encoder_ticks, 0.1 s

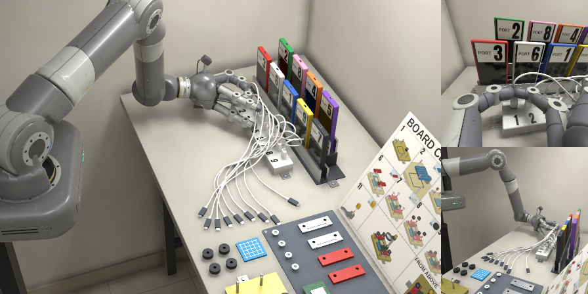R joints -50 72 16 91 80 -96 94, 582 512 71, 98 10 -17, 11 -99 1, 0, tips 0 -12 158, 30 126 156, 0 7 161, -30 126 156. Torso joints 844. Base. Camera 361 -1024 1251, 7 74 -67, 100 -9 1
1478,2863,2226,3080,2956,959,3121,0,0,-12,158,30,126,156,0,7,161,-30,126,156,844,0,0,2048

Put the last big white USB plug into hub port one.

1473,2875,2223,3087,2961,954,3138,0,0,8,144,30,126,155,0,-24,135,-30,126,156,843,0,0,2048
